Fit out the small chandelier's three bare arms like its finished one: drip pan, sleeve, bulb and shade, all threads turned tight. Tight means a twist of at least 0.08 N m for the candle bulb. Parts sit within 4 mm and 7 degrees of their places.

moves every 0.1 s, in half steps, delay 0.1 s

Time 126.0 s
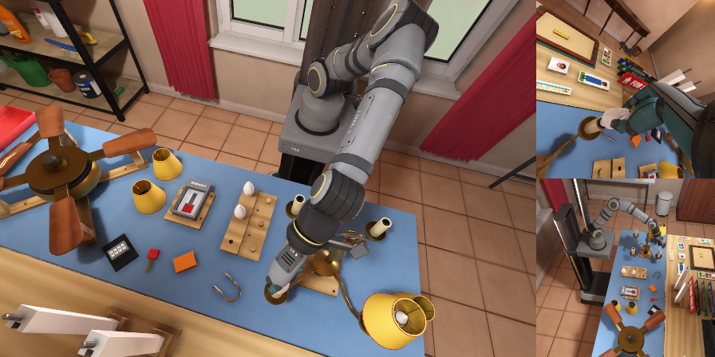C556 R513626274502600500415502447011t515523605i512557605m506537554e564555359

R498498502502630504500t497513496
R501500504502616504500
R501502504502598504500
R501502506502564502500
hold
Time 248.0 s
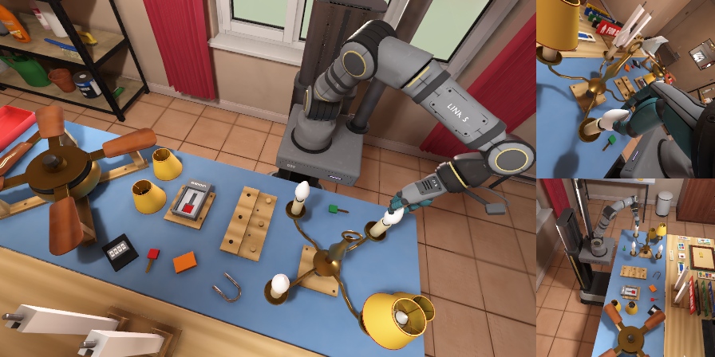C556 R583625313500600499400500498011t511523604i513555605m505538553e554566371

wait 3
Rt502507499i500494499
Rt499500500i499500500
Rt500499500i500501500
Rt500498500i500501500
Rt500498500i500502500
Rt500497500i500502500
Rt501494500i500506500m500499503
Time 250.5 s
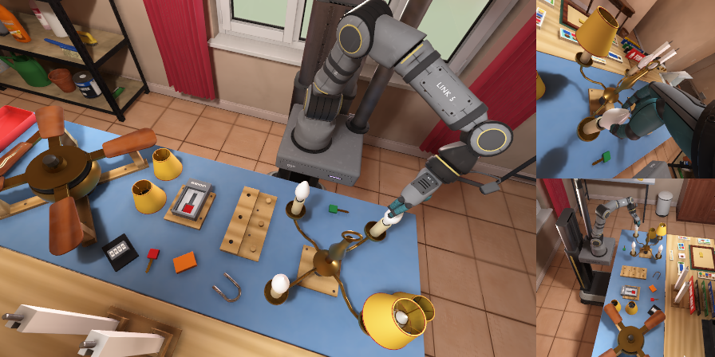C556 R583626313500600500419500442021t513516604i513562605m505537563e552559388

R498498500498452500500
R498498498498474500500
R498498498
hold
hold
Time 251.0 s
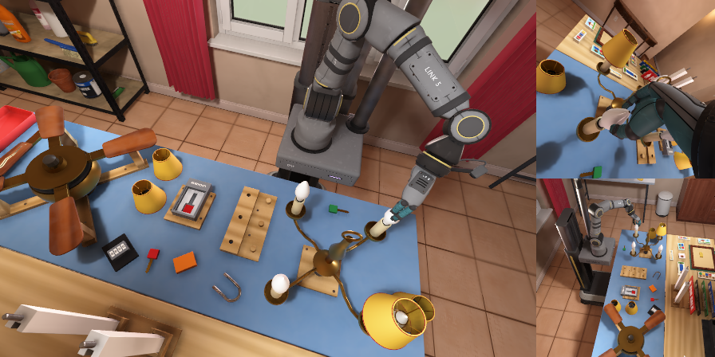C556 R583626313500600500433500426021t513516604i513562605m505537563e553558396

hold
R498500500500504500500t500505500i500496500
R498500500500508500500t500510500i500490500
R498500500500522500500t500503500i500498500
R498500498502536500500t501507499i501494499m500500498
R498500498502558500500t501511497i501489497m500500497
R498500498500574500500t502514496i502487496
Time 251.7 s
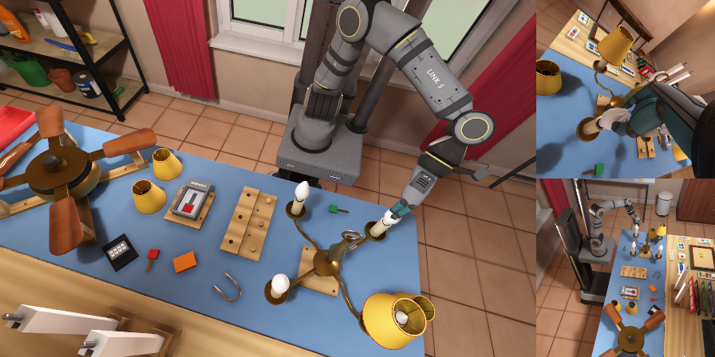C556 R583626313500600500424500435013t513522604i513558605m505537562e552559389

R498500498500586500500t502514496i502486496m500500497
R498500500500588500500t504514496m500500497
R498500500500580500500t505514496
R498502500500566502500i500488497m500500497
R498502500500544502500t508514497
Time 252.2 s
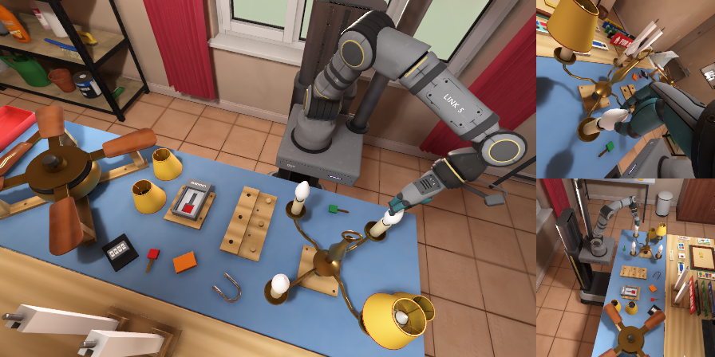C556 R583625313500600500401500485010t508524603i515555604m505537557e553565373

R498502498500524500500
Rm500500498
R498502498t510514496m500500498
hold
hold
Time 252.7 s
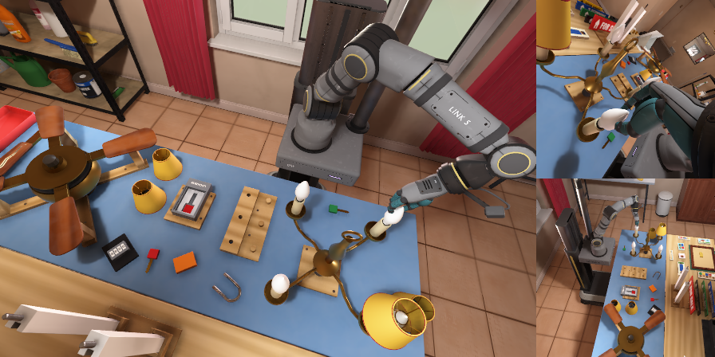C556 R583625313500600500400500500009t508524604i514554605m505537554e554566371

R498500498t511514496m500501499
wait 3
Rt506509498i500493498
Rt501501500i500499500
Rt500499500i500501500
Rt500498500i500502500
Rt501498500i500502500
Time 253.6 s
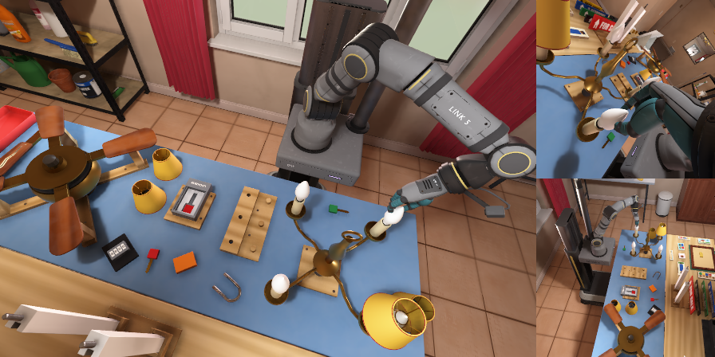C556 R583625313500600500400500500012t508522604i513556605m505538553e554566371

Rt501498500i500503500
Rt502493500i500507500m500499503
Rt504492500m500499506
Rt504494500i500504500m500499506
Rt503498500m500500505
Rm500500504
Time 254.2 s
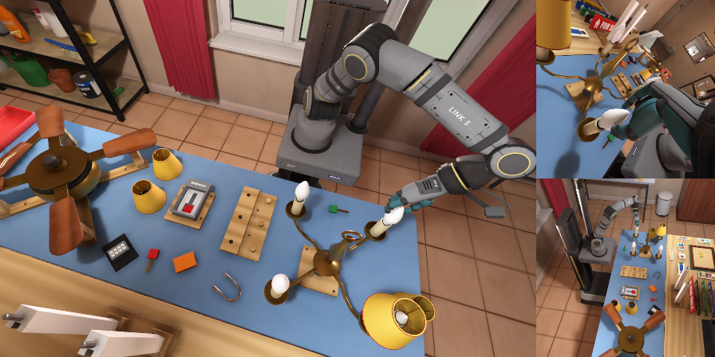C556 R583625313500600500400500500023t512514604i513563605m505536559e554566371

hold
hold
R498496500500496500500t500495500i500505500
R498492500500492500500t500490500i500511500
R498484500500486500500t500485500i500516500
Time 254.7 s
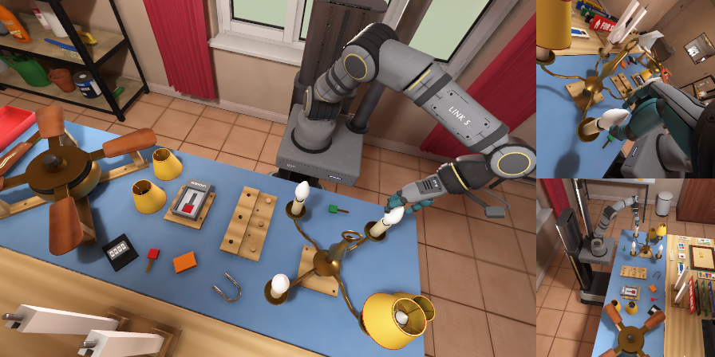C556 R583625313500600500400500498028t513511604i513567605m505536562e554566371

R498478498500480500500t500482500i500516500
R498468498500472500500i500512500
R498462498500468498500
R496458499497468492500
R496462497496472482500
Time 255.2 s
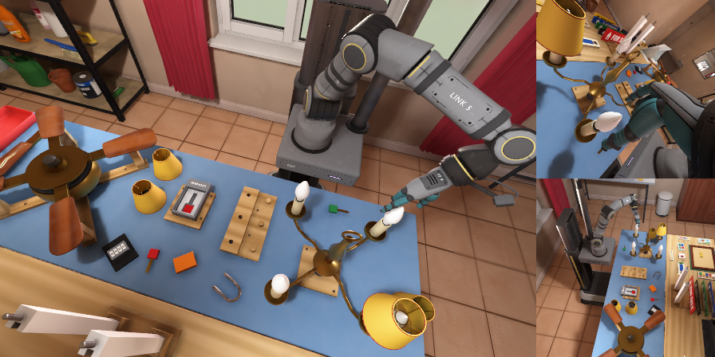C556 R583619313501600499402501481055t513493604i513585605m505536562e553563377

R493470493494478471500
R492476485495484462500
R489484479494486456500
R489488475496488454500
R488492473496490454500
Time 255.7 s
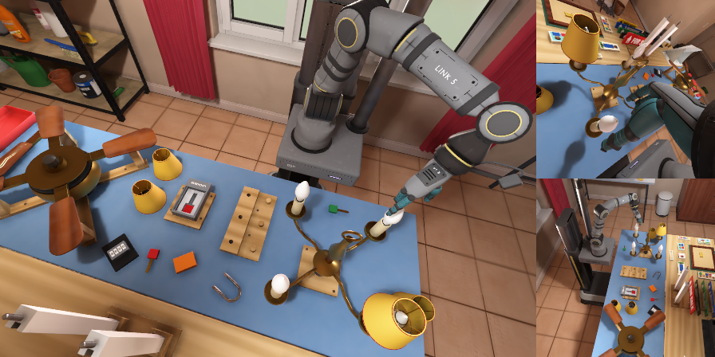C556 R582615310526597498408524468055t513493604i513585605m505536562e551559388

R490494473496490454500
R490496471498490454500
R490498471498490456500
R490498471499490460500
R491498475499492464500
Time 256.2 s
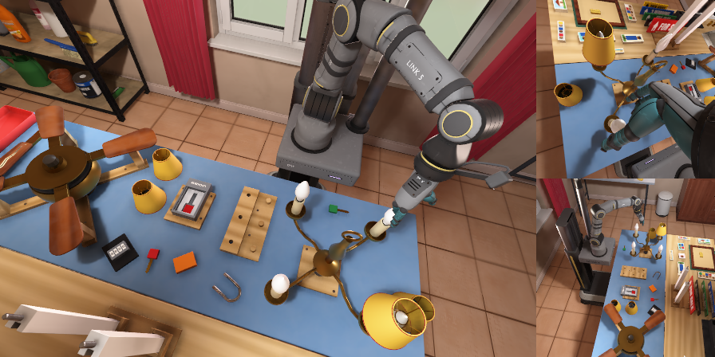C556 R582614305554584499422549462055t513493604i513585605m505536562e550558392

R491500481500494470500
R492500485501496478500
R495500491500498486500
hold
hold
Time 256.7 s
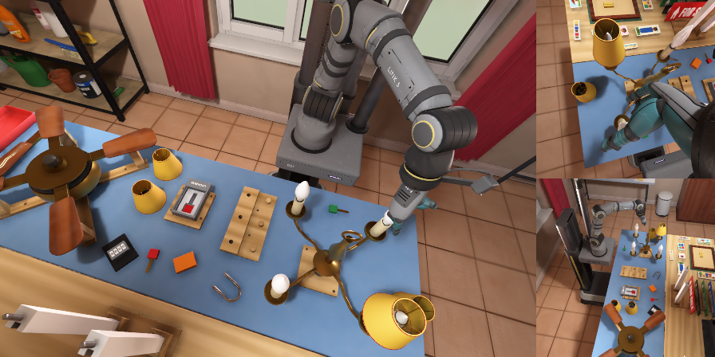C556 R581613302566575501432560459055t513493604i513585605m505536562e548558391

hold
hold
R502500498500498498500
R509502495497494494500
R526506486494486485500
R549510475488476473500
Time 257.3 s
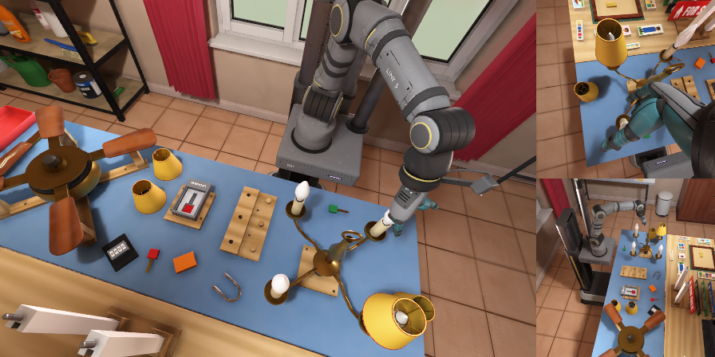C556 R583614301568573502435562456055t513493604i513585605m505536562e548559390

R570512461481468462500
R584514447470464453500e490512457
R590516430459468451500e495516448
R586524414449476452500e502520441
R571538398445488461500e507526432
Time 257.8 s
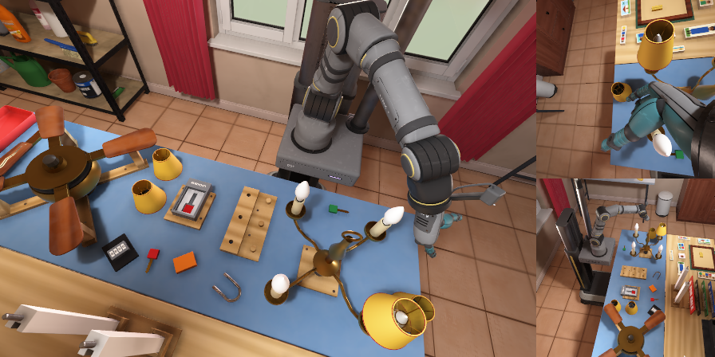C556 R599616290586551507466565432055t513493604i513585605m505536562e546561381

R546564387440504475500e515532426
R515596383443520497500e524538424
R486628391450534521500e537542427
R466646412461546543500e550542437
R462634440473554558500e563536456
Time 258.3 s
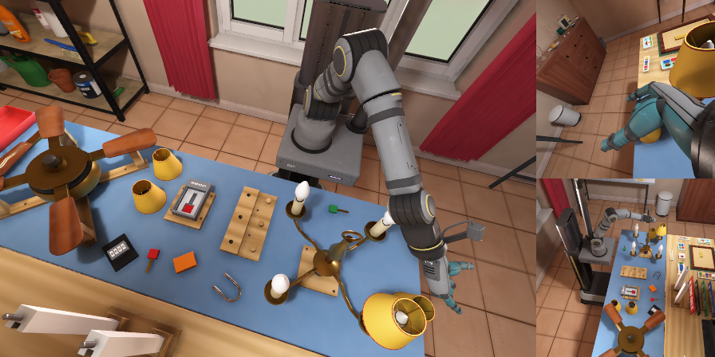C556 R603634268585548480459537416055t513493604i513585605m505536562e551568367

R473600475484558561500e572524479
R485564510494556559500e575514500
R497538537503552552500e571506515
R501524554508546547500e561502522
R502518562511538541500e551502522
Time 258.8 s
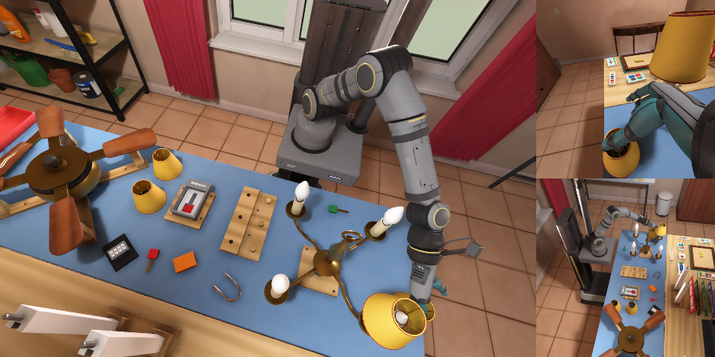C556 R600649267549572452423510436055t513493604i513585605m505536562e564572366

R500514563514530532500e541500521
R499510553513522524500e530500516
R499506536510514515500
hold
hold
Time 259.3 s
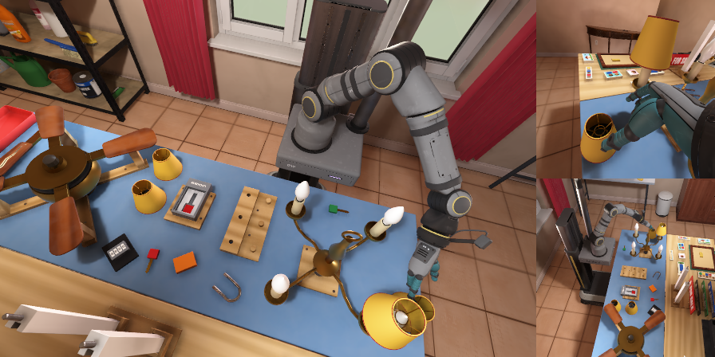C556 R599652276529583452414500449055t513493604i513585605m505536562e570571368

hold
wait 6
R501506494
R505516489
R510528481
R513540476
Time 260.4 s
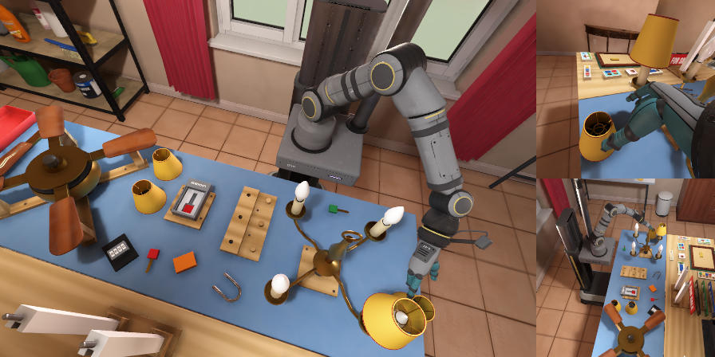C556 R600653275529583452414500449055t513493604i513585605m505536562e571573367

R518552467498502500500
R521562463
R520558465
R515546472
R508530483
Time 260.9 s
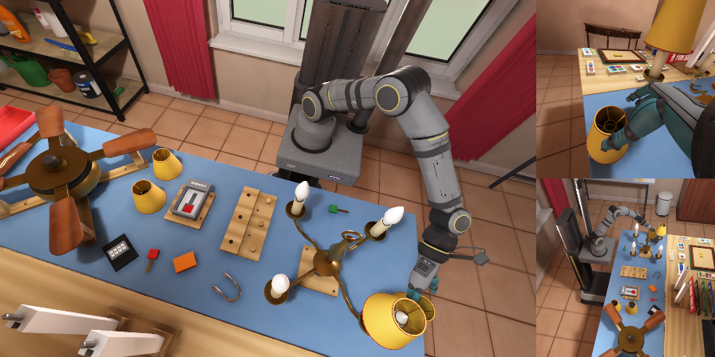C556 R604665268528583451413500450055t513493604i513585605m505536562e576583359

R505518489
hold
hold
hold
hold
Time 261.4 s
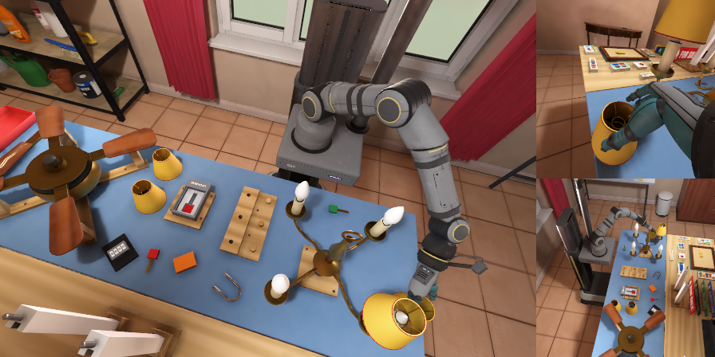C556 R605667267528582451413500450053t513494604i513583605m505536562e577585358

Rt500507500i500494500
Rt500513500i500488500
Rt500513500i500488500
Rt500512500i500489500
Rt500504500i500497500
Rt500507500i500493500m500500498
Rt501510500i501490500m500500497
hold
R498494500t501512500i501488500m500500497
R498482500m500500497
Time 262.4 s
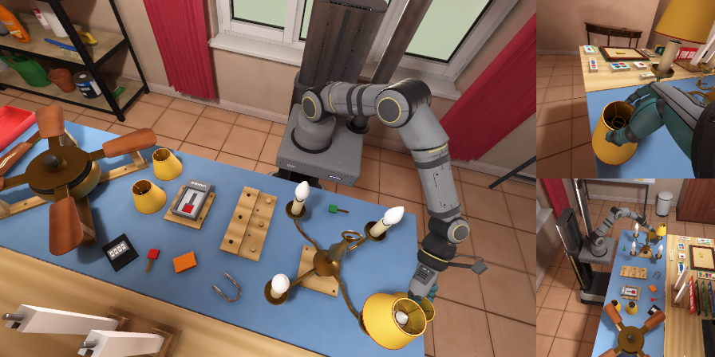C556 R605667267528582451413500450038t513505604i513573605m505537559e577585358

R498466500i500489500
R496446502m500500497
R495426507
R491406511
R488390518m500500498
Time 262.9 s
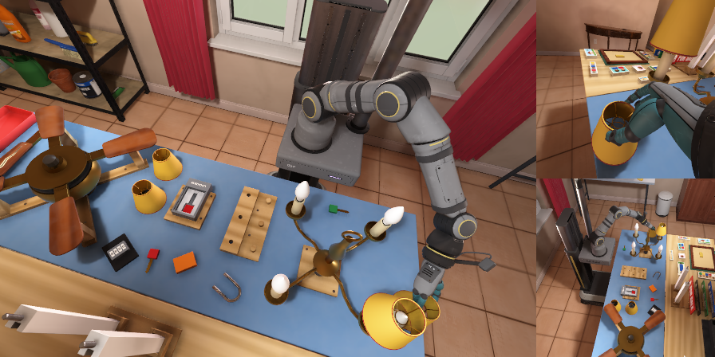C556 R605658267528582451413500450037t513505604i513573605m505537555e574579361

R487378524
R485370528
R484366530
R482366533m500501499
R480366535
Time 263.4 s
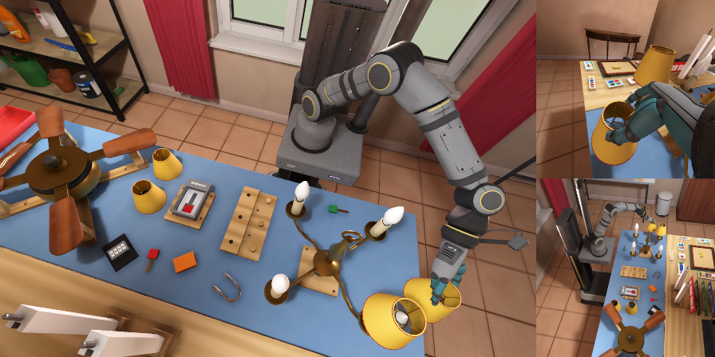C556 R602634272528582451413500450037t513505604i513573605m506537554e566568371

R477368541
R474370548
R469378558
R465386569
R456398580
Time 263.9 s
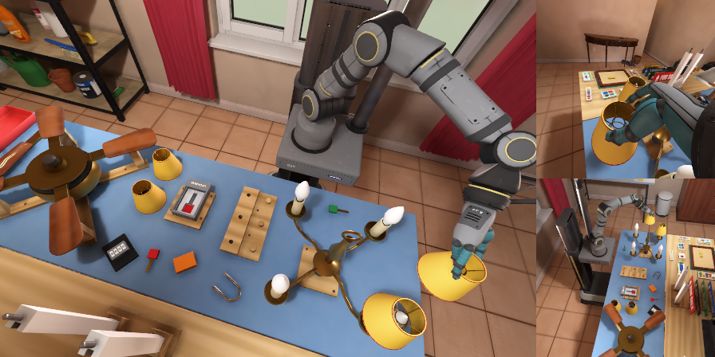C556 R598608282528582451413500450038t513505604i513573605m505538553e559561384

R452412593502498502500
R445430604
R442450612
R442476610e445498608
R448502595
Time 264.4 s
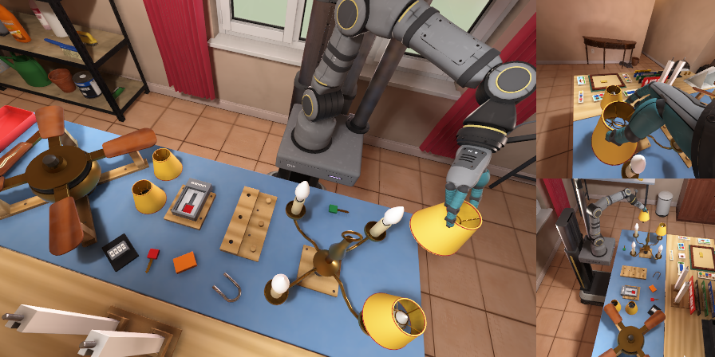C556 R588592301528583451414499449038t513505604i513573605m505538553e549557406

R461522570
R475534542
R488532520
R495524507
R498514500
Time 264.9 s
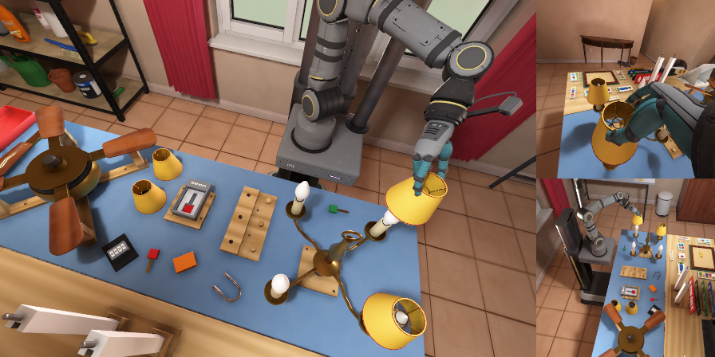C556 R582596313528583451414499449038t513505604i513573605m505538553e544558415

hold
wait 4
R498500498
hold
hold
R498512498500500498500
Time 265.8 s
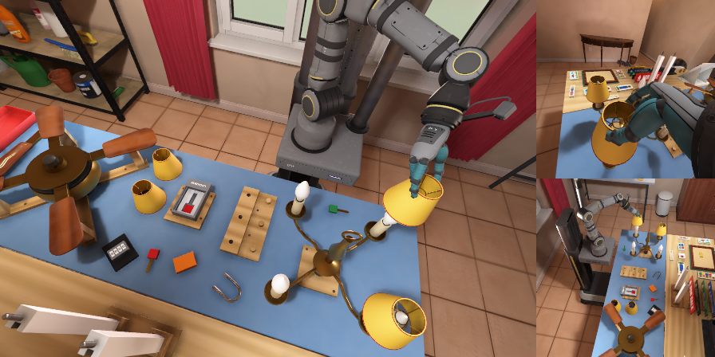C556 R582598313528583452414499449038t513505604i513573605m505538553e544558414

R500524498
R500542498
R498556498t500511500
R498570498
R498574498
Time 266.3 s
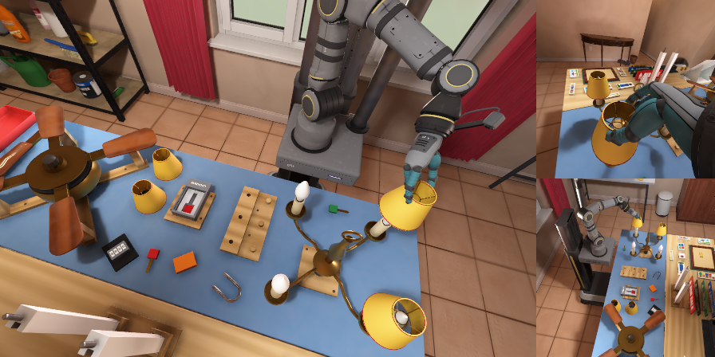C556 R582606313529583451414500449038t513505605i513573605m505538553e545558414

R498568500
R498558500
R498544500
R498534500
R498524498
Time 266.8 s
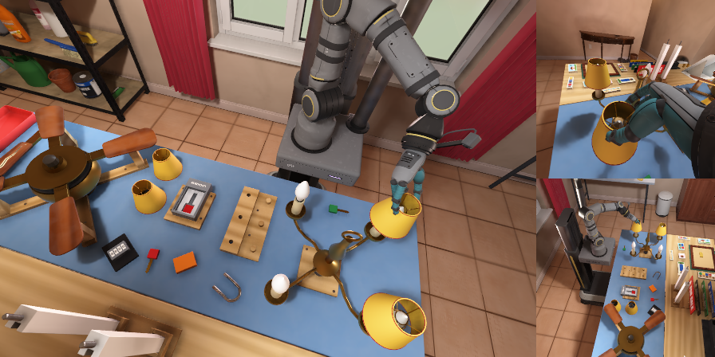C556 R583618313529583451414500449038t512505605i513573605m505538553e546558412

R498516498
hold
hold
hold
R498500498
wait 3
Rt499510500i501490500
Rt499504500i500496500
Rt500499500i500501500
Rt500499500
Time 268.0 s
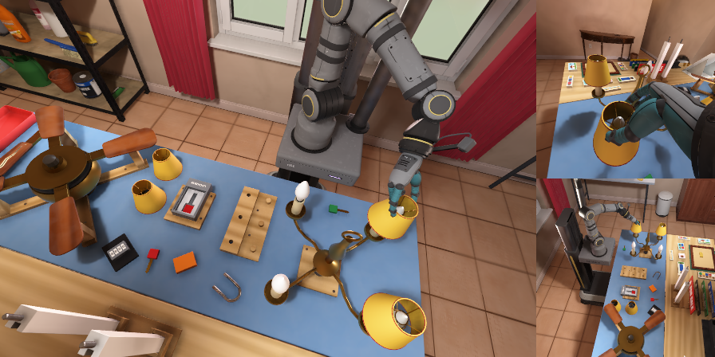C556 R582619313529583452414500449042t513502605i513575605m505538553e547558411

Rt500498500i500502500
Rt500498500i500502500
Rt500496500i500505500
Rt500491500i500509500m500499504
Ri500508500m500500505
Rt500495500m500500505
Rm500500505
R496492502m500500505
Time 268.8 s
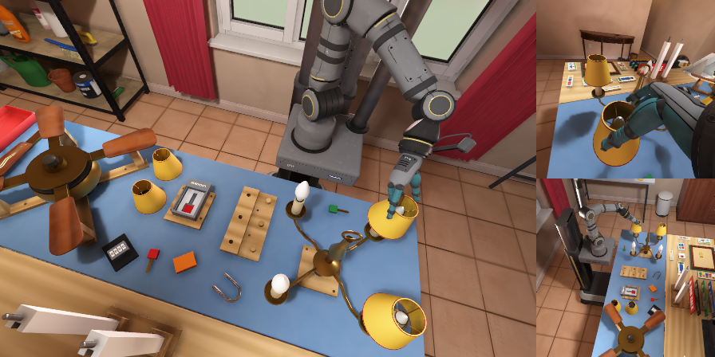C556 R582619313529583452414500449055t513493604i513585605m505537558e547558411

R493484509m500499504
R486470518500502500500m500500502
R477456527
R458446536500512500500
R437446540500524500500
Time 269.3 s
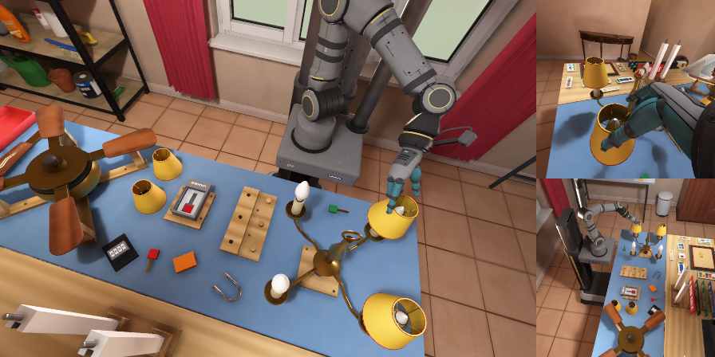C556 R580614316528583451413500450055t513494605i513585605m505537562e543559417

R408458540502536500500
R388476535502542500500
R371494529502546500500
R366506525502548502500
R364512524502548502500
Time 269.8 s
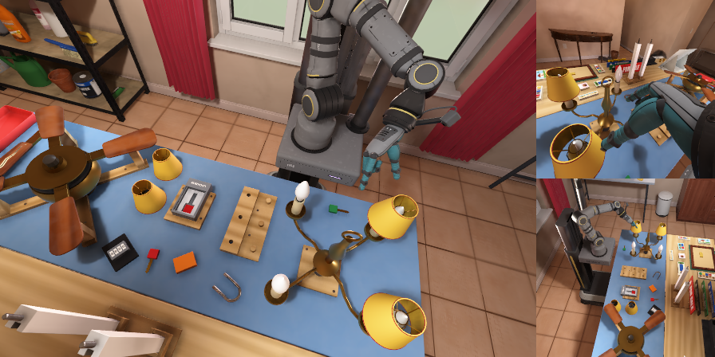C556 R560608323516583446404501473055t513494605i513585605m505537562e540562427

R364514524500548502500
R364514528500548500500
R363512530500548500500
R365510534502548500500
R366508538502548502500
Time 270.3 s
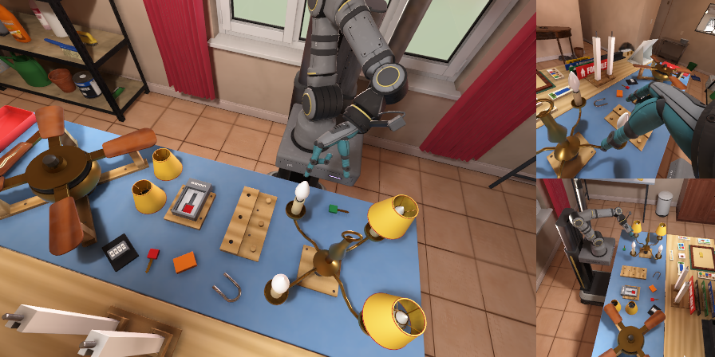C556 R533611329497583444400501506055t513494605i513585605m505537562e542564432

R368506541502548502500
R369504545502548502500
R369504547500548500500
R369504549500548500500
R372508553500548500500
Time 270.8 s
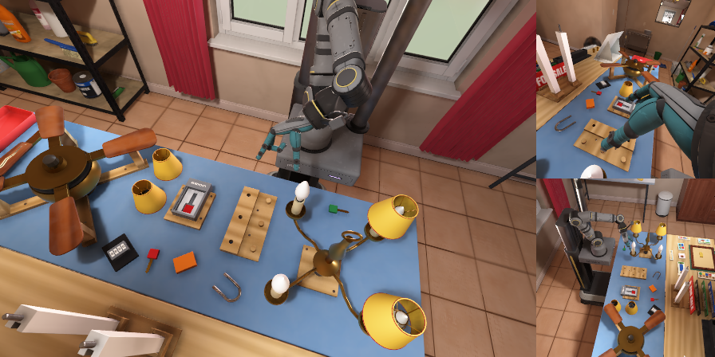C556 R506612338480584449407501538055t513494605i513585605m505537562e545564431

R374512555502548502500
R376518556502548502500
R376528558502548500500
R381538560500548500500
R385548561500548500500
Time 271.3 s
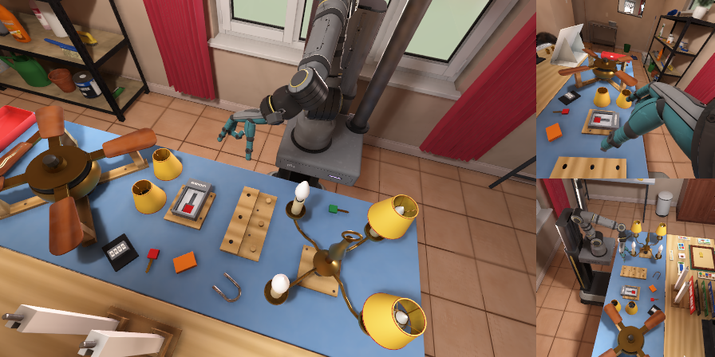C556 R480615350465584459425501566055t513494605i513585605m505537562e547560423

R389556561500548502500
R395564562502548502500
R399572563502548500500
R405578563502548500500
R409584562500548500500
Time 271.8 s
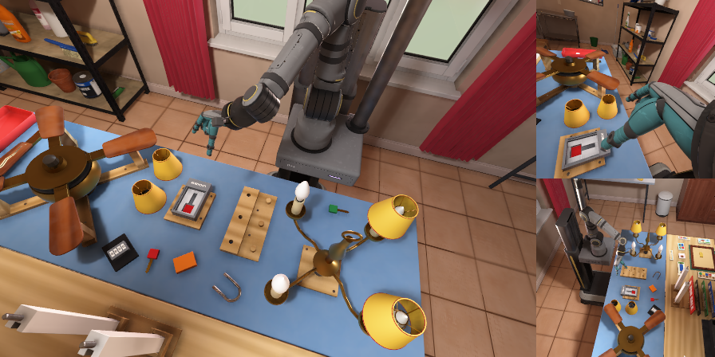C556 R459627364454585473451500587055t513494605i513585605m505537562e544557404

R411588560500548502500
R411592558500548502500
R412592554500546500500
R419588545500542500500
R432580535500538500500
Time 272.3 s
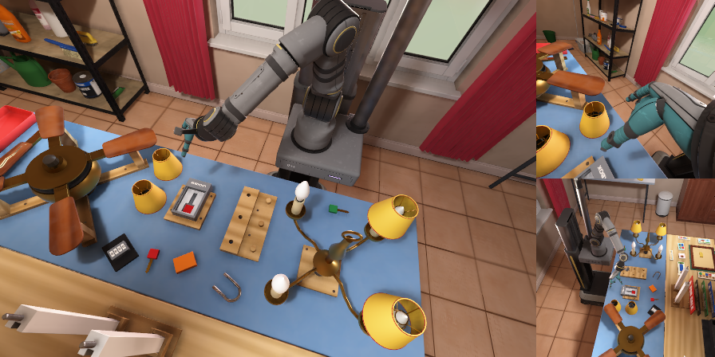C556 R439647377447585492485500599055t513494605i513585605m505537562e531565378

R449566523500528500500
R463550513500520500500
R476534505500512500500
R486520500
R492510499
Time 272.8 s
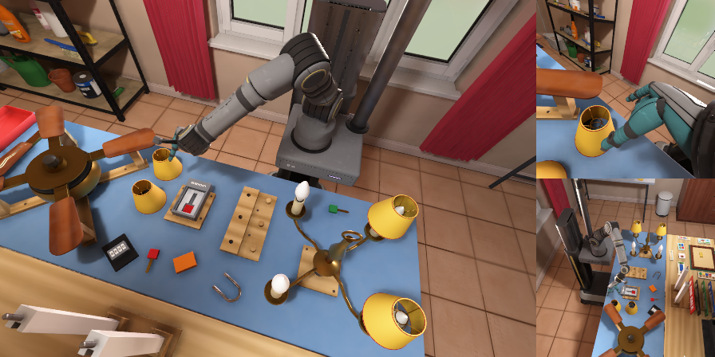C556 R432657381447585500499500600055t513494605i513585605m505537562e521573369

hold
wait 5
R502498500
hold
hold
R500500500
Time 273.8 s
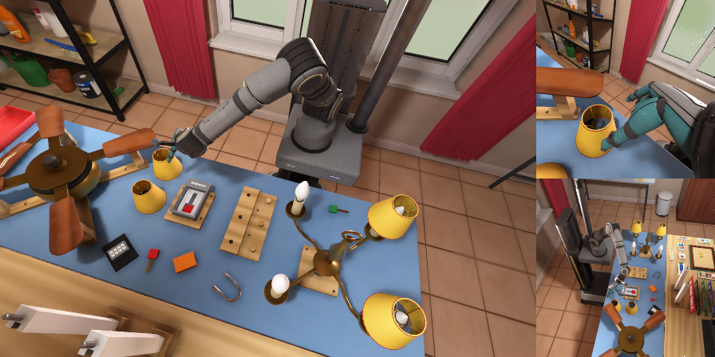C556 R431658381447585500499500600055t513494605i513585605m505537562e521574369

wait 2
R488508500
R476516501
R460528501
R454538502
R454540500
